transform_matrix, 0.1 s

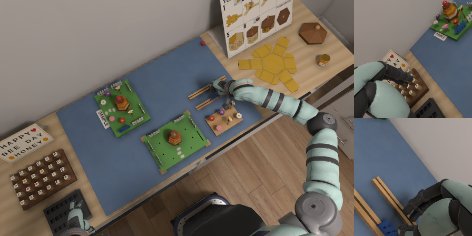R 603 -307 103, 1 0 -100, 99 13 1, 14, tips 12 26 104, 20 52 105, 5 53 105. L 418 352 251, 0 0 -100, -100 0 0, 81, tips 13 10 103, 18 -89 104, 3 -89 105. Base. Camera 304 80 1098, 27 -17 -95, -52 -85 0
right matrix: -0.134 0.991 0.006 0.603 0.991 0.134 0.001 -0.307 0.000 0.006 -1.000 0.103; gripper: 0.014; thumb: 0.012 0.026 0.104; index: 0.020 0.052 0.105; middle: 0.005 0.053 0.105
left matrix: 0.002 -1.000 -0.001 0.418 -1.000 -0.002 -0.001 0.352 0.001 0.001 -1.000 0.251; gripper: 0.081; thumb: 0.013 0.010 0.103; index: 0.018 -0.089 0.104; middle: 0.003 -0.089 0.105
base: 0.000 0.000 0.000

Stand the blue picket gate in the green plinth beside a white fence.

right matrix: -0.026 1.000 0.001 0.606 1.000 0.026 0.002 -0.318 0.002 0.001 -1.000 0.086; index: 0.020 0.053 0.105
